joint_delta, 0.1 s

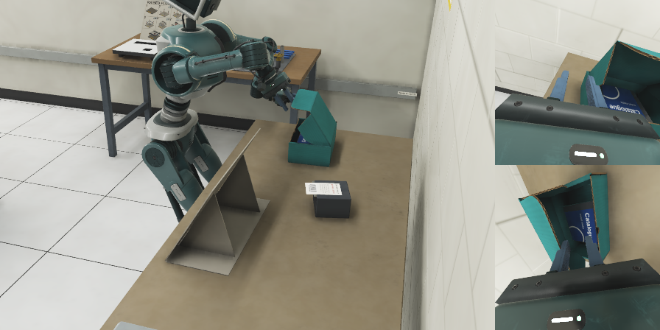R joints 109 11 -107 120 -117 82 23, 419 12 996, 61 1 -79, -79 -1 -61, 30. L joints 65 57 -111 134 -32 -87 108, 451 205 947, 99 4 -16, 4 -100 2, 34. Torso joints 393. Base. Camera 749 -1937 1757, -22 86 -46, 97 25 1

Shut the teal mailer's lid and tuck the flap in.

L470437492486462441490500
